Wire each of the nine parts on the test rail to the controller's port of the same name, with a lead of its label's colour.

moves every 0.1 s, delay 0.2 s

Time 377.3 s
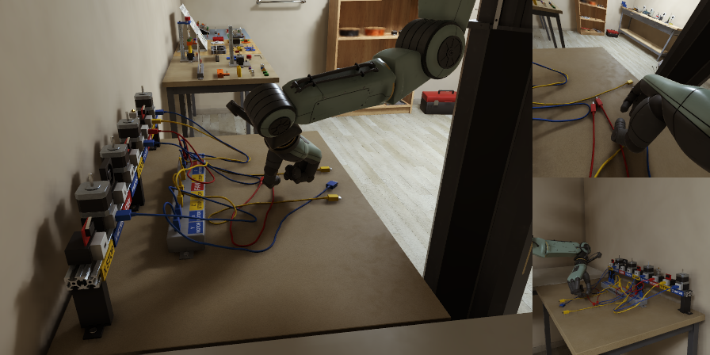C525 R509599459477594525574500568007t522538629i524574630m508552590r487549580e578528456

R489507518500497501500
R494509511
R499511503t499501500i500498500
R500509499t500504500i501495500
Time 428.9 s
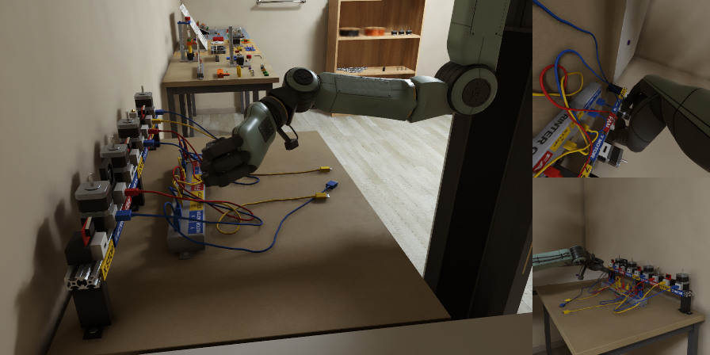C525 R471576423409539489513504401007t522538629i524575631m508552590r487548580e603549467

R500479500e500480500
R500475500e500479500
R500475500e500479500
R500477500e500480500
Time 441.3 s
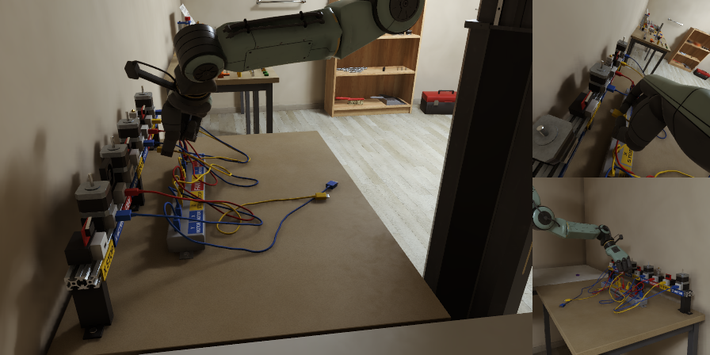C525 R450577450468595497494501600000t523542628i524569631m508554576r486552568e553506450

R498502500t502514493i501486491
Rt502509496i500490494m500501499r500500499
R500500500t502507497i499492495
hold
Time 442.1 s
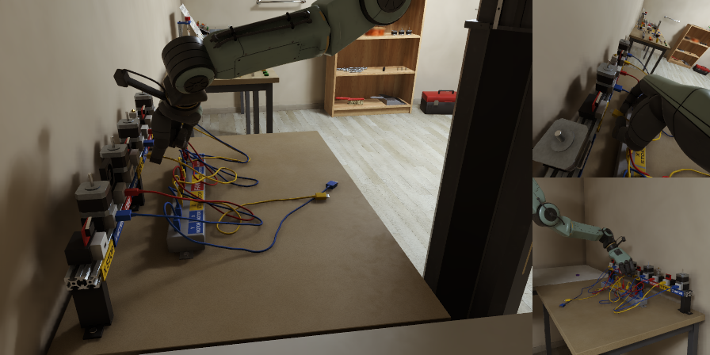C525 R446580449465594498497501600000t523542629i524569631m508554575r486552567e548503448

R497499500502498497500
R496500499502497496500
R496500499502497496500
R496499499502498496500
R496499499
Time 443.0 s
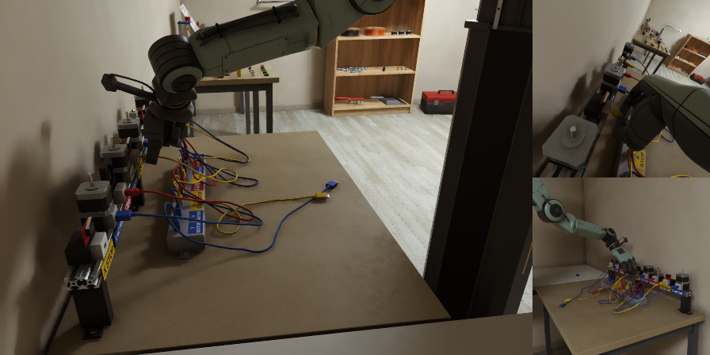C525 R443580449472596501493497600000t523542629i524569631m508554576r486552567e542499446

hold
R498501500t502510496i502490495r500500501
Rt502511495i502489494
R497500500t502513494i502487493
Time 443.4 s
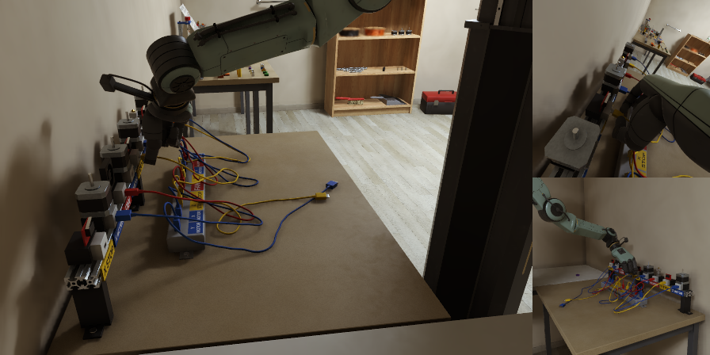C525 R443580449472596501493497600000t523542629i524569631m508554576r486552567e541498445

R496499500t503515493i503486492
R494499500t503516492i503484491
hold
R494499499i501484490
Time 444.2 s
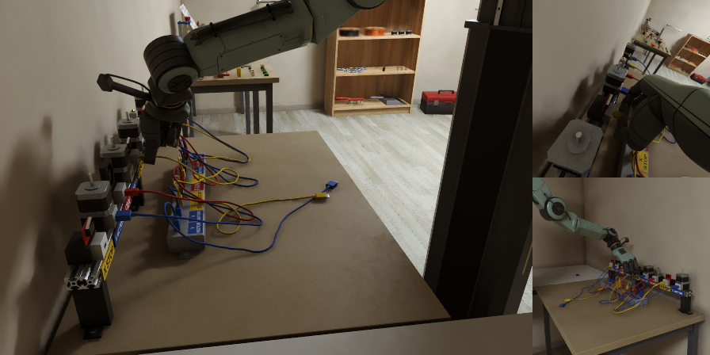C525 R441580449472596501493497600000t521543628i524569632m508554576r486552568e540497445

hold
hold
hold
hold
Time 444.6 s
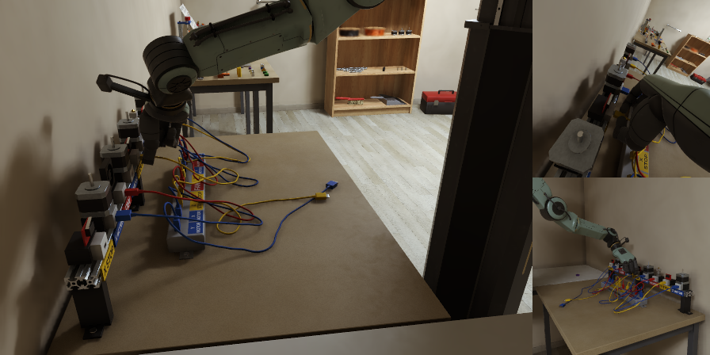C525 R441580449472596501493497600000t522543628i524569632m508554576r486552568e539496445

hold
hold
R498500499
R497500498t505521488i504480486
R496499498t505522487i505478485
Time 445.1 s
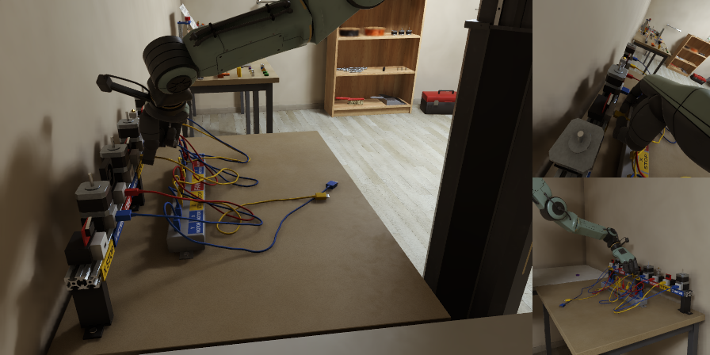C525 R441580449472596501493497600000t522543628i524569632m508554576r486552568e539496445

R494499497
R494499497
R494499496500499501500
hold
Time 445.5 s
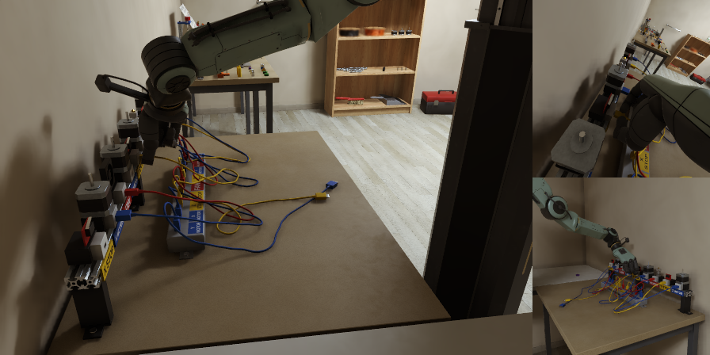C525 R441580448472596501493497600000t521543628i524569632m508554576r486552568e538495445

hold
R499499499t504517491i504483489
R502500500t501506497i501494497
Rt499500500i500501500
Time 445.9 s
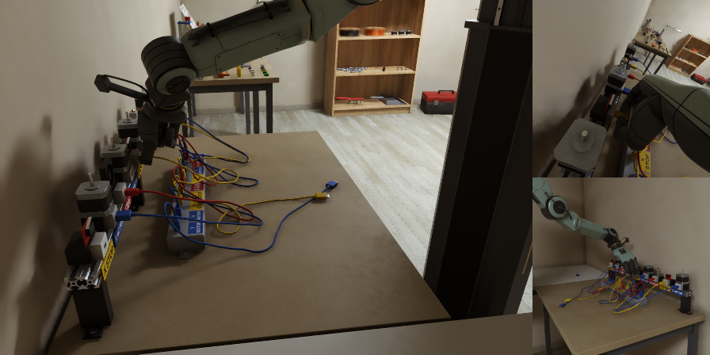C525 R441580448472596501492497600000t522543628i524569632m508554576r486552568e538495444

R503501500t499499500
R507500501i500501500
R511500502t500498500
R510499502t500496500i500502500
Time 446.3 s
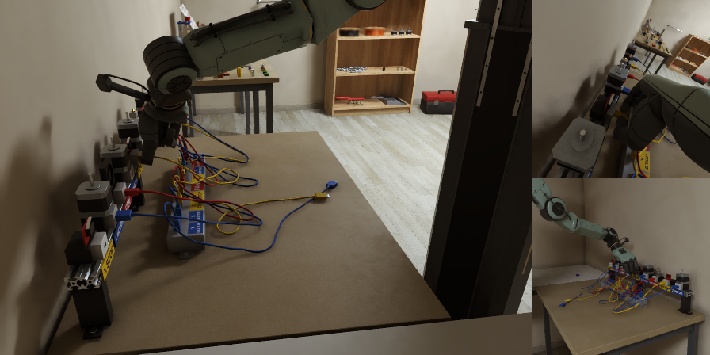C525 R441580448471596500492497600002t521542629i524571632m508554576r486552568e540497445

R506499502i499504499m500499503r500499502
Rt501499500i500503499m500499507r501497507
R500500501t501500500i500501499m500500507r501497508
R500499500m500500507r500498508
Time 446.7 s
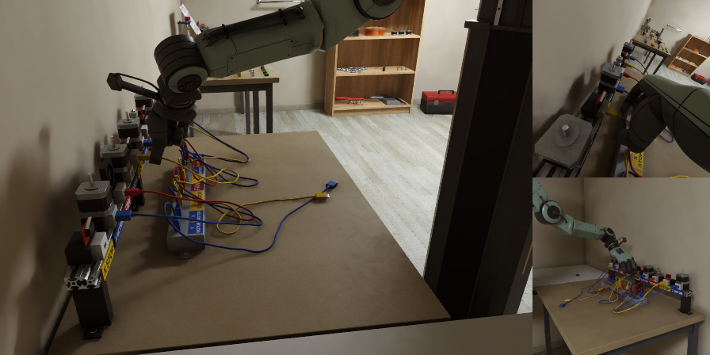C525 R445580449472596500492497600006t521538629i524574631m508553578r486551569e545501447

Rm500500507
Rr500500503
hold
Rr500500501
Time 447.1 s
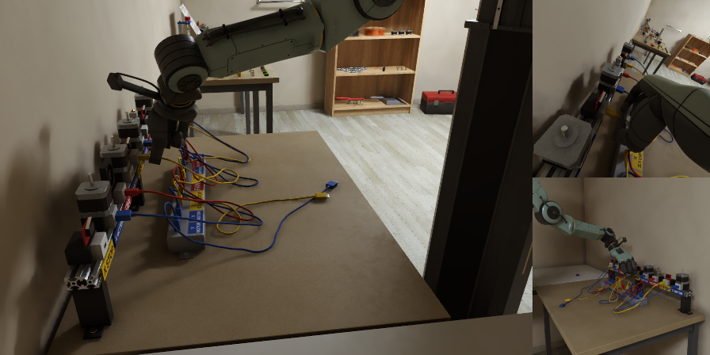C525 R445579449471596500492497600006t522539628i524574631m508553587r486548578e545501447

Rm500500501
R499500499t500501500i500498500
Rt500504500i501495500
R500500499t500504500i501495500
Rt500504500i501495500
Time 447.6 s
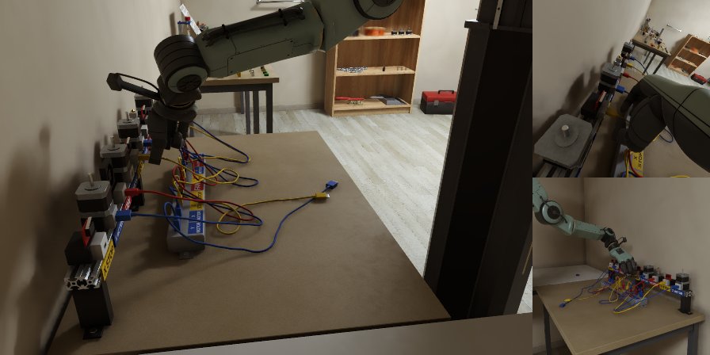C525 R445580449472596501492497600005t522539628i524573631m508553589r486548579e545501447

Rt500503500i500495500
Rt500503500i500495500
Rt500503500i500495500
Rt500504500
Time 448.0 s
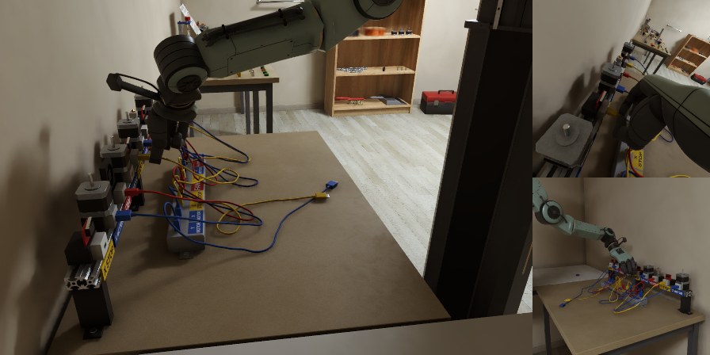C525 R445580449472596501492497600000t522544629i525567631m508553590r486548579e545501446

Rt500504500i500499500
R499500500t500504500
R498500499t500502498i501495497m500500499r500500499
R497499500t501502498m500500498r500500498
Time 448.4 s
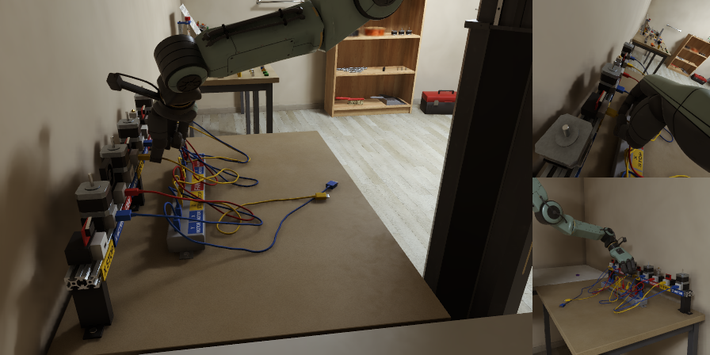C525 R445580449472596500492497600000t522547629i525564632m508553590r486548579e545501446

R497499500t501504497i501493496m500500497
R497499500m500500497r500500498
R497500500t501506497i501493496
R496499499t502507497m500500498r500501498
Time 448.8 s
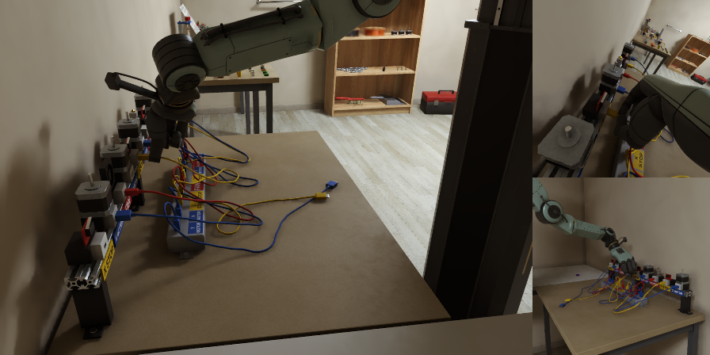C525 R444579449472596501492497600000t522546629i525564631m508553587r486548578e544500446

R495499499i502492496
Rt502508496i502491495
R495499499
R494499499500500500500t502509495i502490494m500500499r500500499
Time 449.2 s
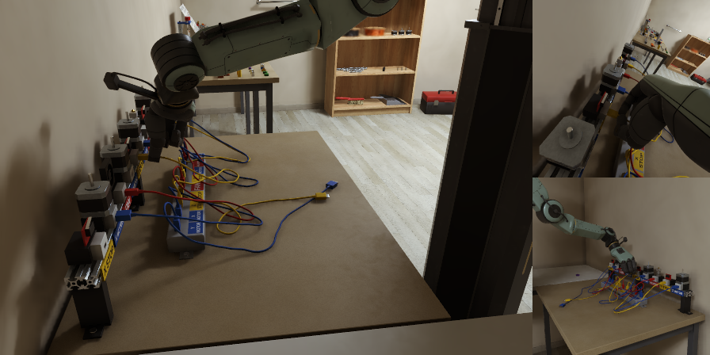C525 R444579449472596501492497600000t522547629i525564632m508553585r486549575e543500446

hold
Rt501510495i501489493
hold
R494499499t501508496i501491495m500500499
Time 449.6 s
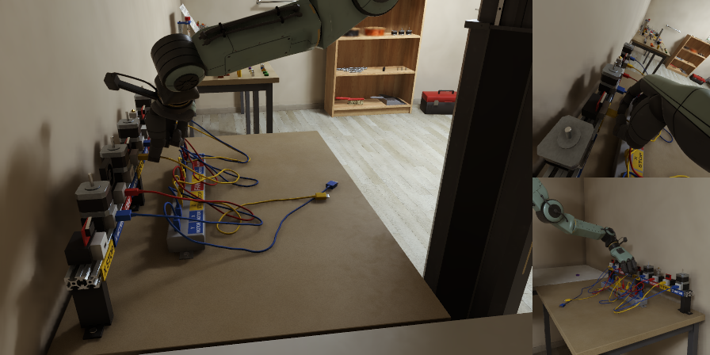C525 R444579449472596501492497600000t523546629i527564632m508553584r486549575e543499446

R498500500t502503499i502496498m500500499
R502500500t502499500i502500500m500500501
R502500500t501499500i501501500m500500501
R502500500t500498500i500502500
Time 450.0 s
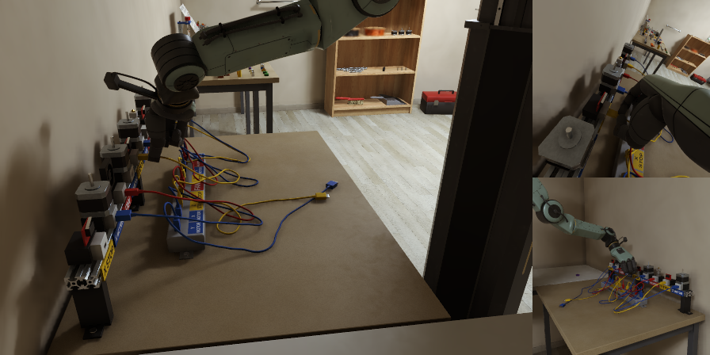C525 R444579449472596501492497600000t523546629i526564632m508553583r486549575e543500446

R503498500t500498500i500502500
R504494500t500496500i500504500r500500501
R505487500t500494500i499507500m500500503r500499503
R506480501t500493500i498508499m500500504r500499504
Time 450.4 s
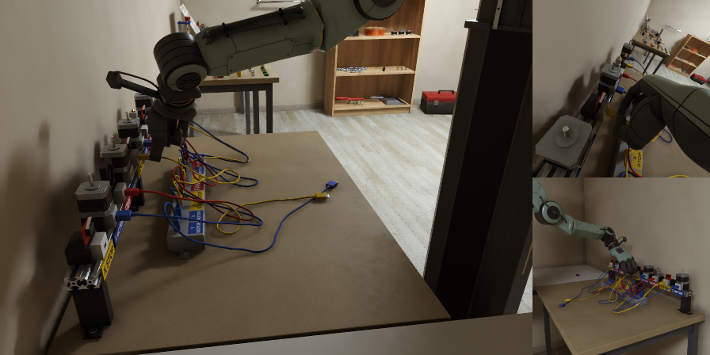C525 R445578449472596501492497600000t523544629i527566632m508553584r486549575e545501447

R507473500t500496500m499500504
R507469500t499499500i498502499r500500502
R506475500
R504486499m500500501
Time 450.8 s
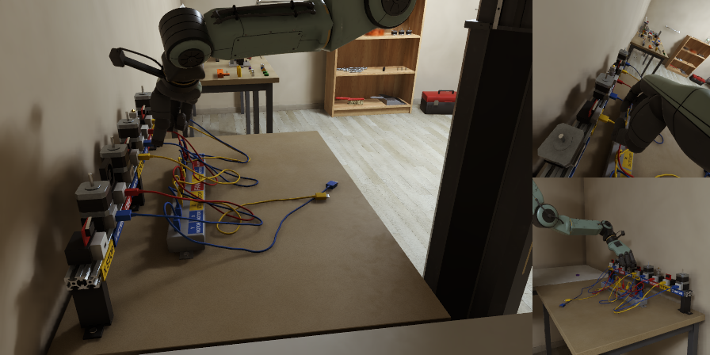C525 R448568449472596501492497600007t523538629i525574631m508553588r486548578e550505448

R501494499
R499497500
hold
R500499500
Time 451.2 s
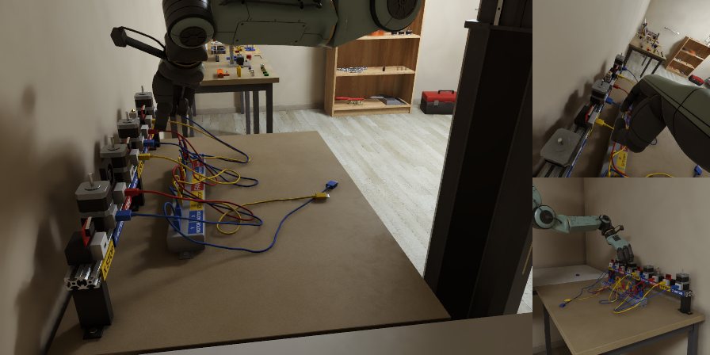C525 R449562449472596501492497600006t522538629i524575631m508552589r486549579e553506449

hold
hold
R503501500500496499500t500499500i500501500
R507502500499492497500
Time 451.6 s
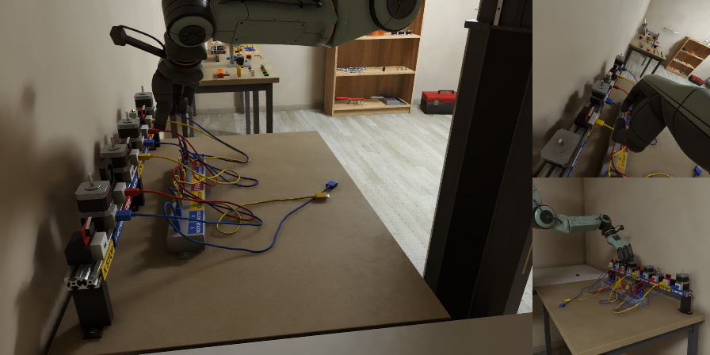C525 R449562449472596501492497600006t522538629i524575631m508552589r486549579e553506449

R511502501498486496500
R515502502498481495500
R520503502498476494500
R523503502498472493500
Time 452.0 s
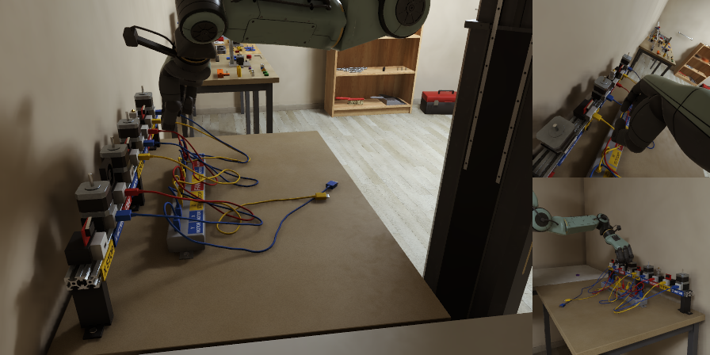C525 R453563449477597495476500597008t522537629i524575631m508553589r486549579e557509451

R524504502497470494500
R523504501497469495500
R523504501497469495500
R523504501496469496500
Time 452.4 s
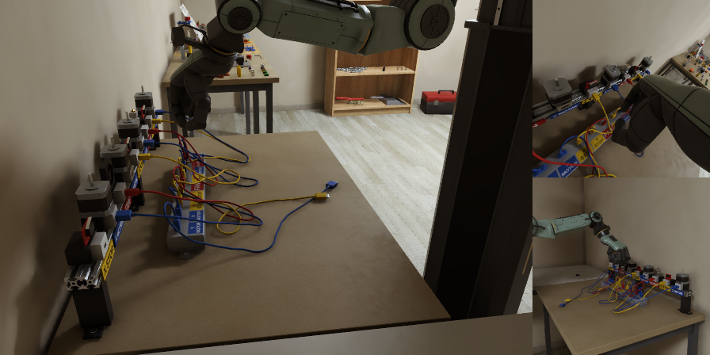C525 R464565449491598484438507578008t522537629i524575631m508553589r486549579e572515459

R523504501496469496500
R524504501496469496500
R524504501496469497500
R524505500497469497500
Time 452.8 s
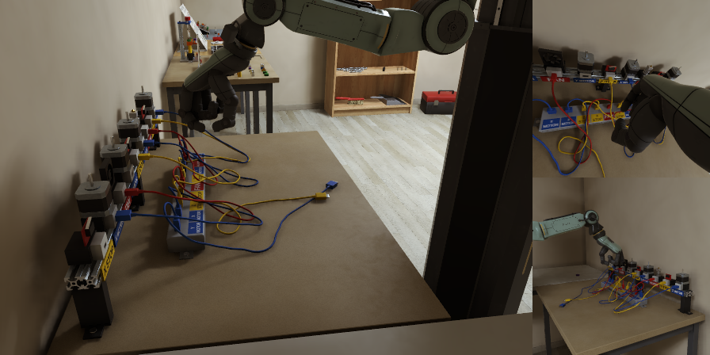C525 R475566449507598479410515540008t522537629i524575631m508553589r486549579e584518464

R524505500497469496500
R524505500497469496500
R524504500497469496500
R524504500496469496500
